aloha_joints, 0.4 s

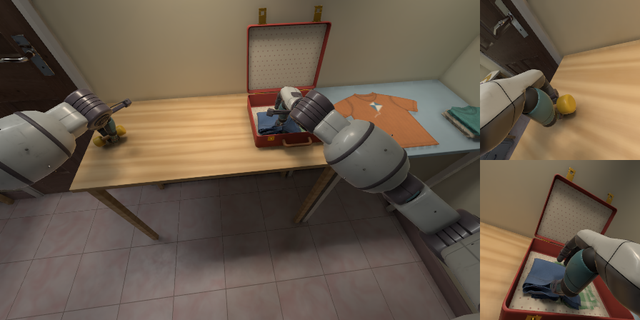R joints 54 41 -34 117 10 -71 61, 771 -215 98, 35 9 -93, 92 -22 32, 49, tips 22 23 153, 30 92 154, 6 93 154. L joints 75 55 -57 97 29 -82 82, 785 429 23, 1 2 -100, -72 -69 -2, 0, tips 17 -53 151, 31 -59 154, 6 -63 152. Torso joints 435. Base. Head -6 54. Camera 210 -8 599, 59 -6 -81, -10 -99 0
[1.303, 0.964, -0.999, 1.692, 0.508, -1.435, 1.431, 0.00, 0.017, -0.053, 0.151, 0.031, -0.059, 0.154, 0.006, -0.063, 0.152, 0.947, 0.723, -0.597, 2.035, 0.168, -1.243, 1.062, 0.41, 0.022, 0.023, 0.153, 0.030, 0.092, 0.154, 0.006, 0.093, 0.154, 0.435, 0.000, 0.000, 0.000, -0.104, 0.942]

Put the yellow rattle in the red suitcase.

[1.303, 0.964, -0.999, 1.692, 0.508, -1.435, 1.431, 0.00, 0.024, -0.079, 0.139, 0.028, -0.038, 0.143, 0.006, -0.057, 0.149, 0.970, 0.765, -0.566, 2.081, 0.283, -1.264, 1.014, 0.41, 0.022, 0.023, 0.153, 0.030, 0.093, 0.155, 0.006, 0.093, 0.154, 0.435, 0.000, 0.000, 0.000, -0.105, 0.942]
